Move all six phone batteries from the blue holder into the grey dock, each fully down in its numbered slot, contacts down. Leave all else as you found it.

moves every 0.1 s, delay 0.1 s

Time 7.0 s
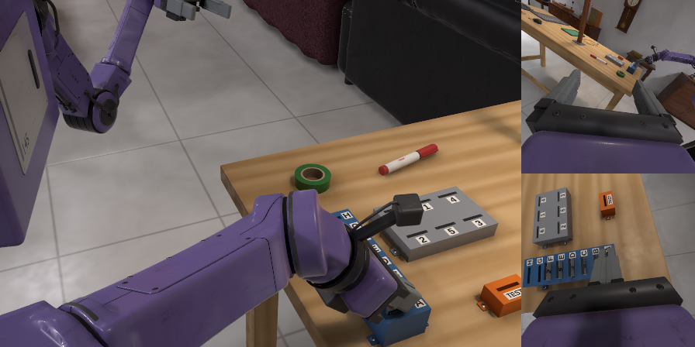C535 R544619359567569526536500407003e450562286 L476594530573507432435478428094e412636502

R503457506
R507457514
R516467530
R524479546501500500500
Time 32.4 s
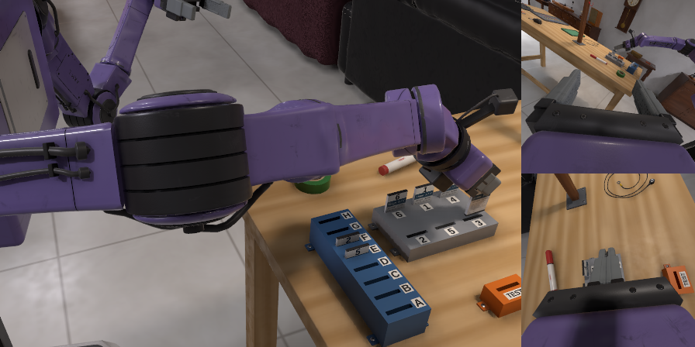C535 R583613406568566531536507407003e486553334 L476594530573507432435478428094e412636502

hold
R500500500
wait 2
R500502500
R500504500500500499500
R500506500
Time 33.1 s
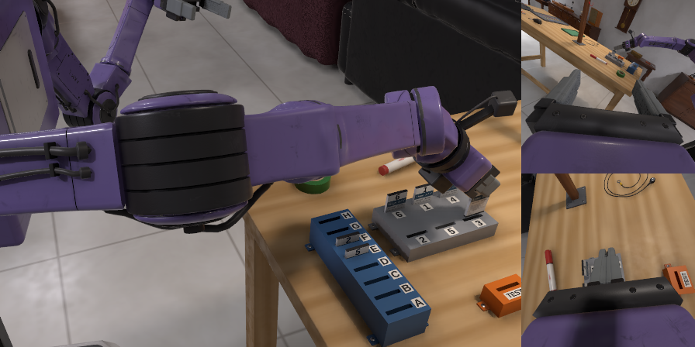C535 R583614406568566531537507407003e486553334 L476594530573507432435478428094e412636502

R499506499
R499504497
R499504497
R500504499499500500500
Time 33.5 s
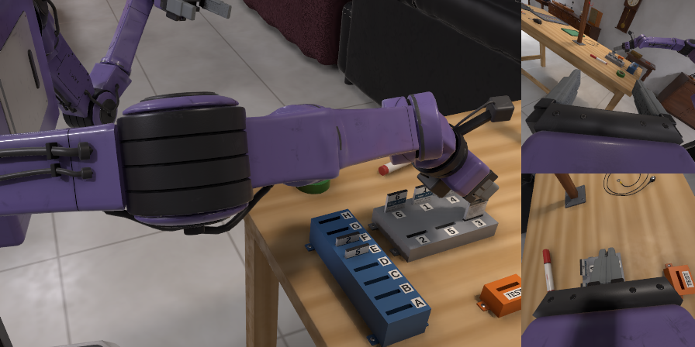C535 R583616406569565531537506407003e486554334 L476594530573507432435478428094e412636502

R500506500497500501500
R500507502495500501500
R501508502495500501500
R501508502495500501500
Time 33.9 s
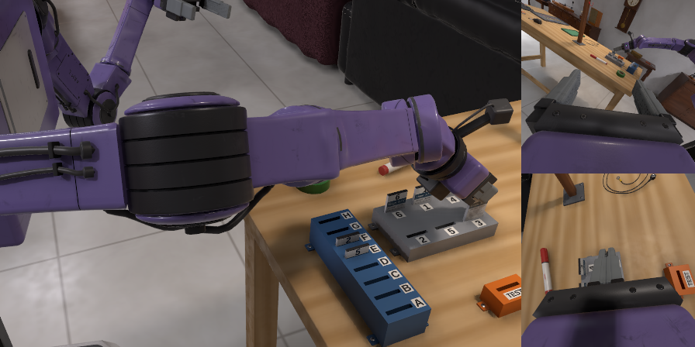C535 R583617406568566530537505407003e486554335 L476594530573507432435478428094e412636502

R501507502496500501500
R501507501
R500507501
hold
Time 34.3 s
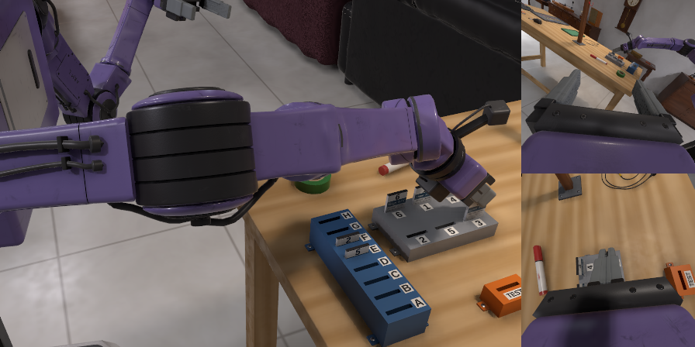C535 R583620407568568527537501407003e487555338 L476594530573507432435478428094e412636502

hold
hold
R500501500500500501513
hold
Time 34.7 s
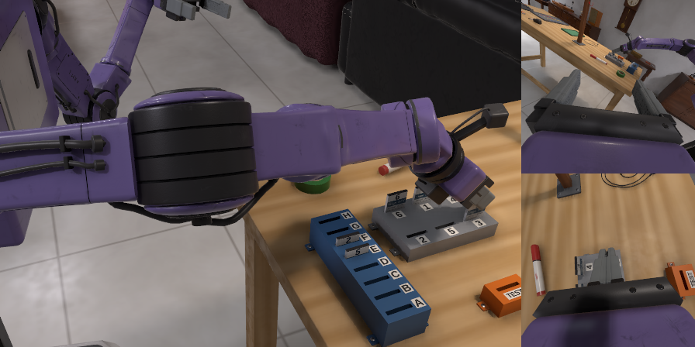C535 R583621407568568527537500407003e487555338 L476594530573507432435478428094e412636502

hold
hold
hold
hold
R500491500e499499497
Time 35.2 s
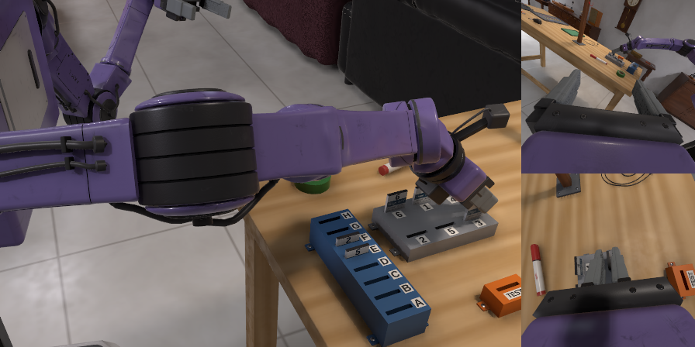C535 R583621407567569527537501407016e487555339 L476594530573507432435478428094e412636502

R498481499e498494494
R488472493
R475469487
R459476478499500501500
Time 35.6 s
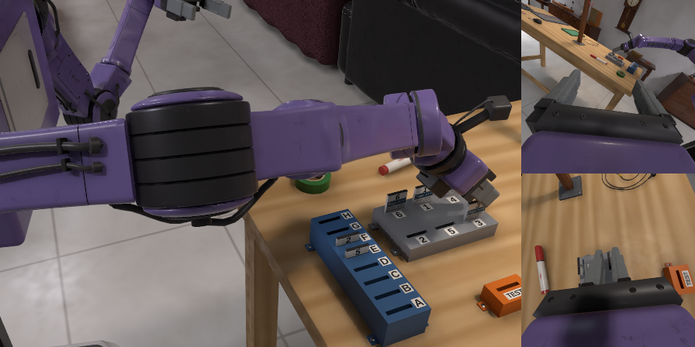C535 R582617407567569527537501407016e487554337 L476594530573507432435478428094e412636502

R447485472e476477451
R438494468499500502500e473483447
R435499466499500502500e470489445
R433501466e467493446
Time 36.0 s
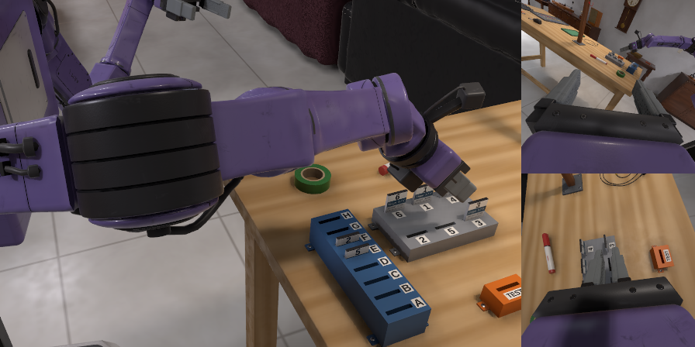C535 R568610399567570526537500407016e480546323 L476594530573507432434478428094e412636502

R433502466499500502500e465499448
R435505468e465505451
R441510470499500502500e467511456
R455520477
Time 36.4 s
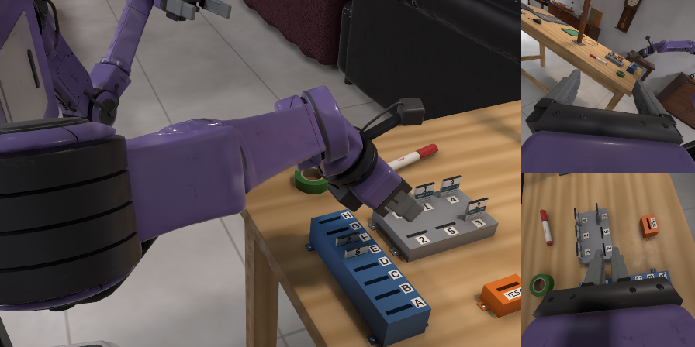C535 R547611388566571526536500407016e469545307 L476594530573507432434478428094e412636502

R470527485500500502500
R484528493
R493523497
R497515499
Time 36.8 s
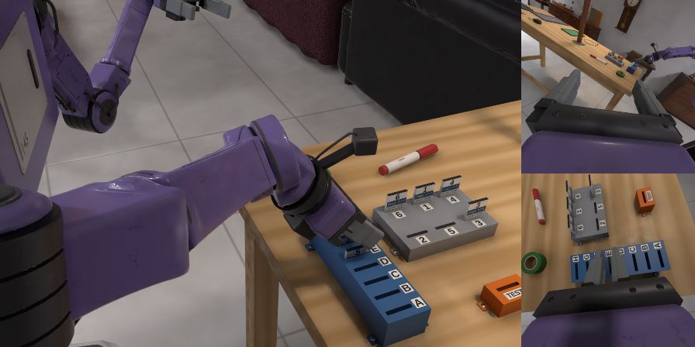C535 R536617383565572526536500407016e464549299 L476593530573507432435478428094e412636502

hold
hold
hold
hold
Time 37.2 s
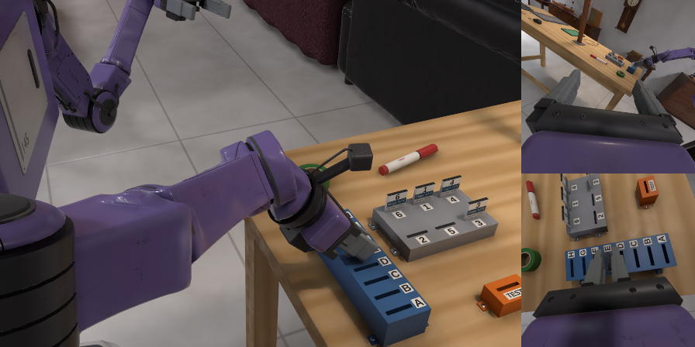C535 R535621382565572526536500407016e464550299 L476594530573507432435478428094e412636502

R500500500500500500484
hold
hold
hold
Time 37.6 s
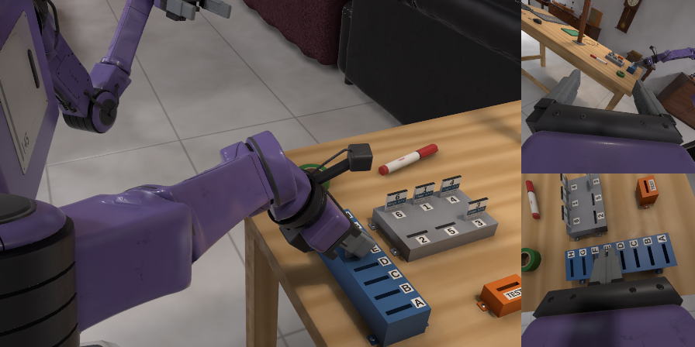C535 R535621382565572526536500407003e464550299 L476594530573507432435478428094e412636502

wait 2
R500494500
R500486500
R500473500
R501463501
R505457503e492486500
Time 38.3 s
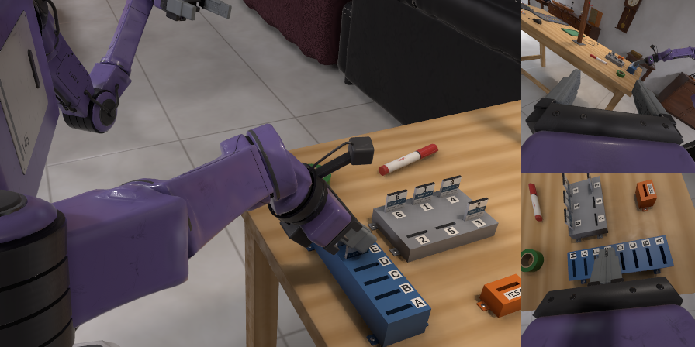C535 R535618382565572526536500407003e463549298 L476594530573507432435478428094e412636502

R512458507
R527467514501500499500
R541478522502500499500
R552489528503500499500
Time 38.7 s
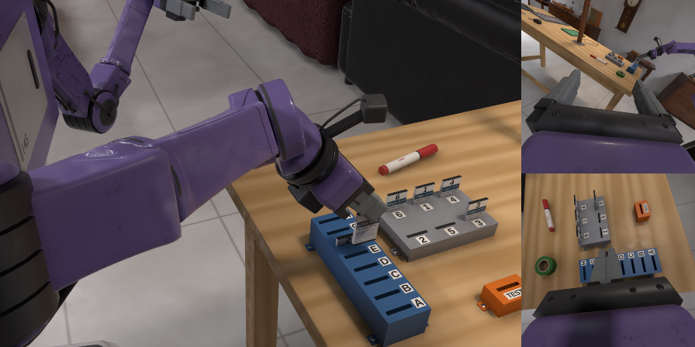C535 R538605384565572526536500407003e462544300 L476593530573507432435478428094e412636502

R558495532504500499500e533497542
R560498533504500498500e534503544
R559501533504500498500e532509543
R552510529504500498500
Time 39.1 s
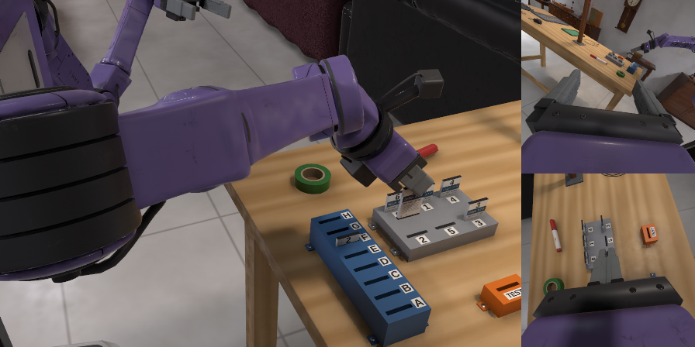C535 R555602393565571528536503407003e472541312 L476594530573507432435478428094e412636502

R542519523
R527526515503500498500
R515529508
R506525502
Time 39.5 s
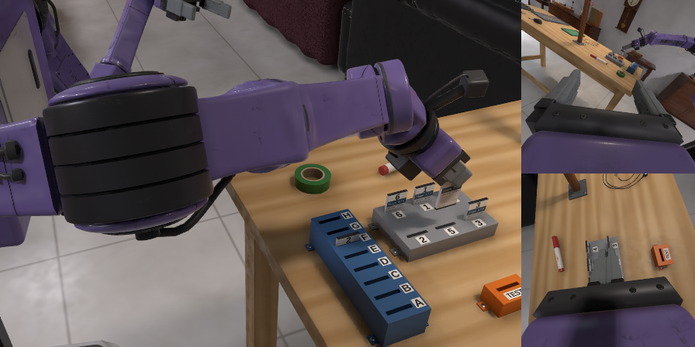C535 R570607401566569530536506407003e480545324 L476594530573507432435478428094e412636502

R502519500
R500511500
hold
hold
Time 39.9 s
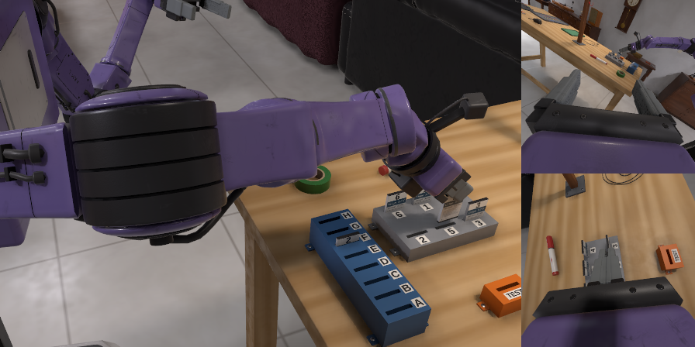C535 R571613402567568531536506407003e482548325 L476594530573507432435478428094e412636502

hold
hold
hold
R500502500
R500505500
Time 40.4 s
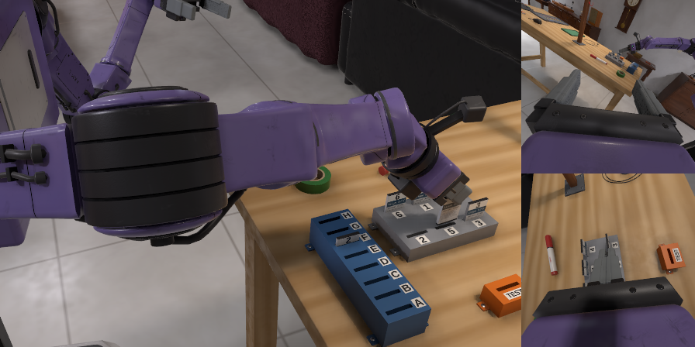C535 R571614402567568531536506407003e482548326 L476594530573507432435478428094e412636502

R500507499
R500506498
R499504497
R499503498499500500500
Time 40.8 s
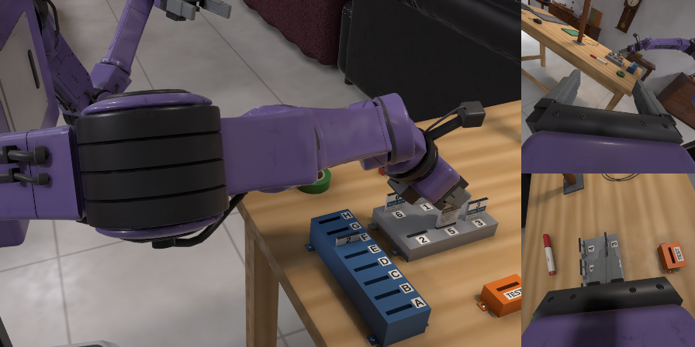C535 R571616401567568531536506407003e482549326 L476594530573507432435478428094e412636502

R500504499498500500500
R500506500496500501500
R500507502496500501500
R501508502495500501500
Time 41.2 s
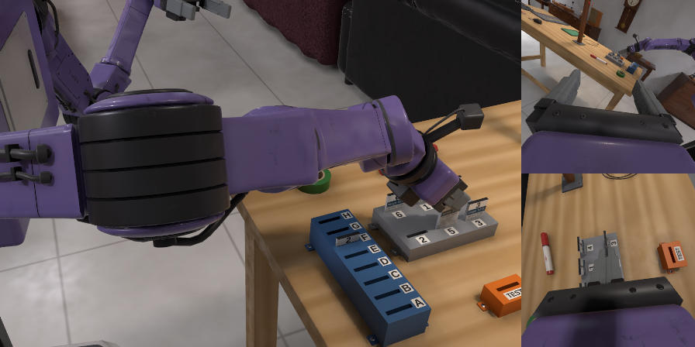C535 R571617401566569530537505407003e482549326 L476594530573507432435478428094e412636502

R501508502495500502500
R501507502
R501508501497500501500e503505504
R500507501
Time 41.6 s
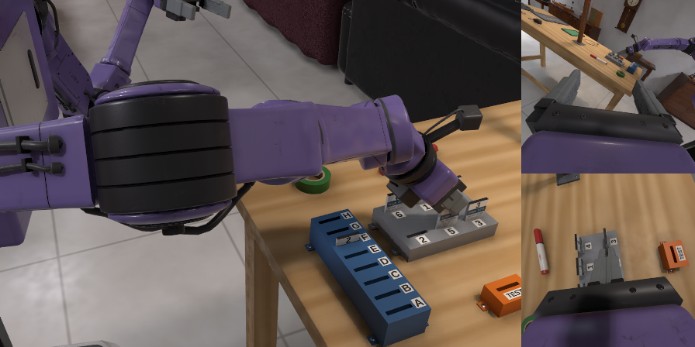C535 R571619402565571526536501407003e483549329 L476594530573507432435478428094e412636502

hold
hold
hold
R500501500500500500513
hold
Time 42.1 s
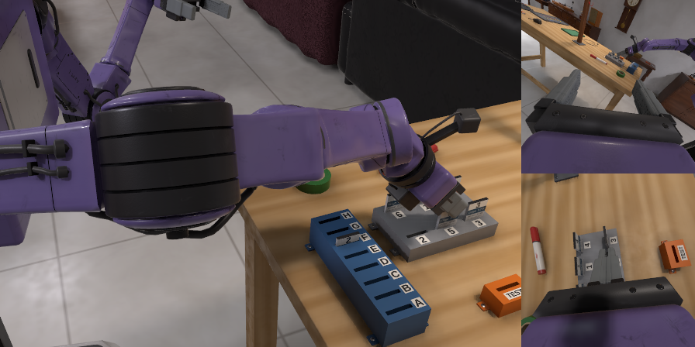C535 R571621402565571526537500407003e484550330 L476594530573507432435478428094e412636502

hold
hold
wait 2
R500491500
R498481499
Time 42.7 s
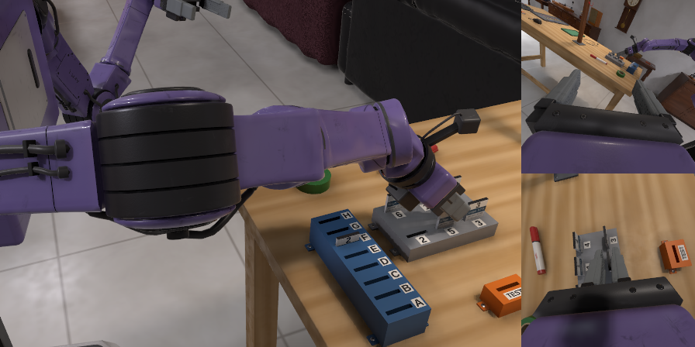C535 R572621402565571526537500407016e484550330 L476594530573507432435478428094e412636502

R488472495
R474469490500500501500
R457476484e479481467
R445485479499500502500e475485460
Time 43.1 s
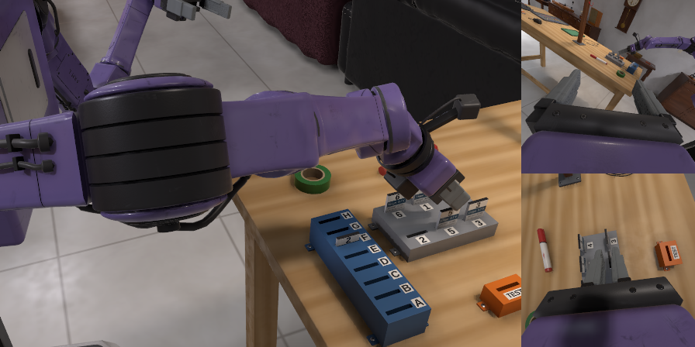C535 R569614401565571526537500407016e482546327 L476594530573507432435478428094e412636502

R436494476499500502500e472490456
R433499475499500503500e470493456
R434505476e471498458
R439510478499500502500e474504463
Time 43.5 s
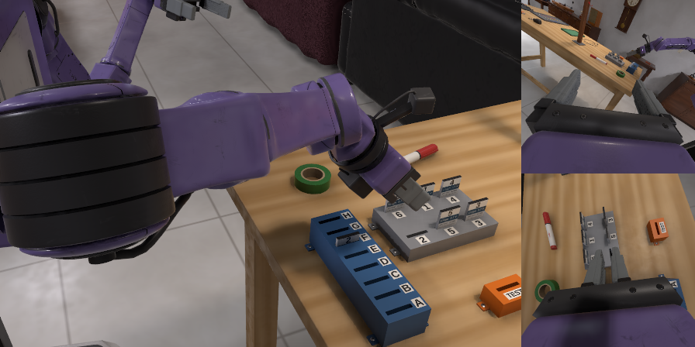C535 R551611394564573525536500407016e473542314 L476594530573507432434478428094e412636502

R453520483499500502500
R469527489
R484528495
R493523498
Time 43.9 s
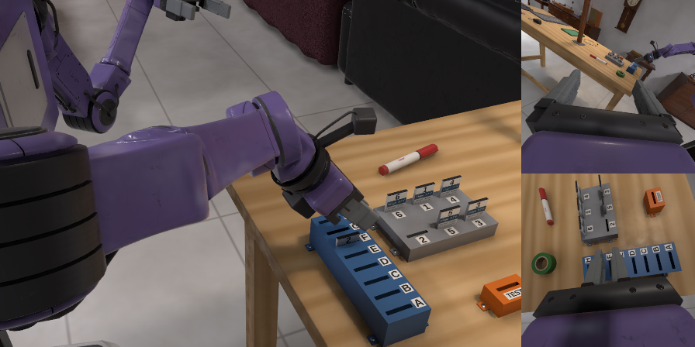C535 R535615389563574525537500407016e467544304 L476593530573507432434478428094e412636502

R497514499
hold
hold
R500501500
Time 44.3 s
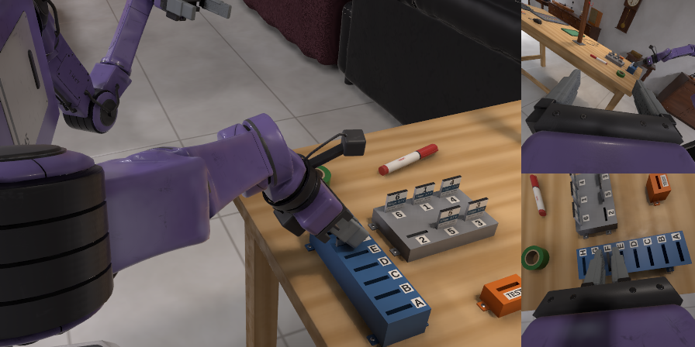C535 R533621388562574524536500407016e468546304 L476594530573507432435478428094e412636502

hold
hold
R500500500500500500484
hold
hold
